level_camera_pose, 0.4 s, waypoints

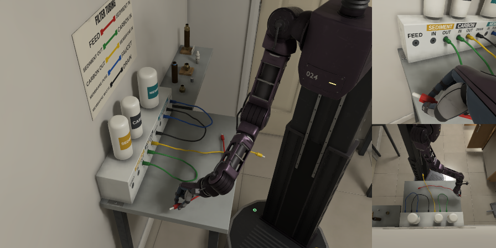R -25 974 677, -44 84 -33, -50 8 86, 3, tips 15 28 104, 14 50 105, 6 38 53, -8 34 48, -18 34 43. Base. Camera 1851, 0 67 75, 100 0 0
R494743419456584467450508586003t500500500i500500500m500500500r500500500l500500500 B500500500

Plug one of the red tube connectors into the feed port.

R492741420456583464454514588000t501511497i502488496r499501499l500501499
